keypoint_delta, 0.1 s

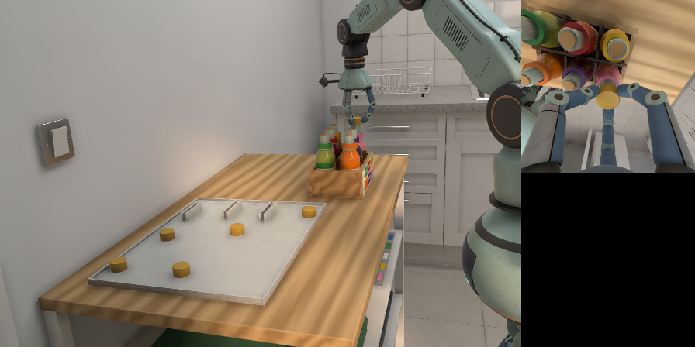R 260 287 1495, 0 100 0, 62 0 79, 29, tips 0 -23 146, 20 11 146, -19 11 146. Base. Camera 478, -2 28 96, 100 8 0

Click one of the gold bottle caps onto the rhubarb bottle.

R500506500510500512490500488t500512495i487491493m514492493 B500500500
